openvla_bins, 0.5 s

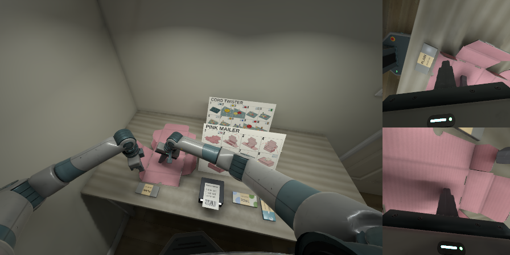R -194 210 886, -44 56 70, -89 -40 -24, 0. L -271 225 760, 0 68 73, -37 -68 63, 0. Base. Camera 807, 0 -68 -73

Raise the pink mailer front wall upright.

128 128 128 128 128 128 0 119 127 128 127 177 181 0 128 128 128
